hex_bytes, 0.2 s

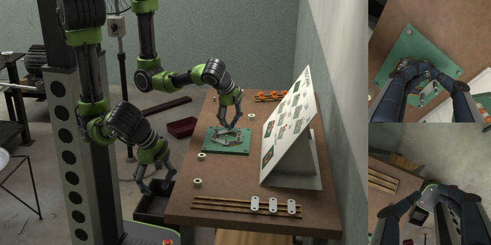R -100 723 1066, 0 100 0, -94 0 -33, 33, tips 0 -26 145, 12 24 146, -12 24 146. L 153 772 1545, 0 100 0, 92 0 40, 0, tips 0 8 146, 12 -10 147, -12 -8 146. Base. Camera 820, -1 44 90, 100 3 0

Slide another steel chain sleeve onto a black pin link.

800800800800800800BE6800800800800800800800800800802806832800800800FFF800800800800800800800800800800800800
